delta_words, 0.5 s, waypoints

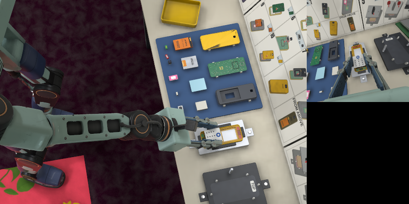R 106 1319 401, 71 70 13, 20 -1 -98, 39. Camera 2194, -4 94 35, 100 4 0

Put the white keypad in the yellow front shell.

R down 5 near 1 tipaway 0 close 3
